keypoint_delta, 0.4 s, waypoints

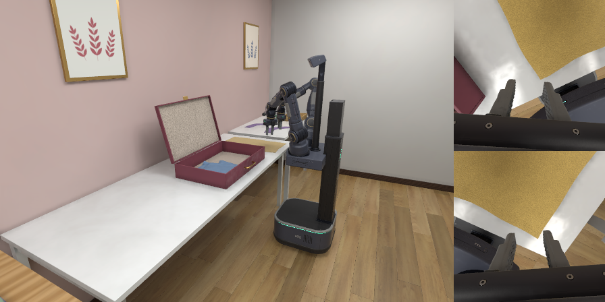R 461 560 2374, -4 100 2, -7 -3 100, 37. L 340 560 2170, -4 100 2, 89 3 45, 38. Base. Camera 1501, -1 31 95, 100 2 0

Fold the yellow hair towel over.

R546580501461498513513499504 L550580500467497530503499488 B500500500
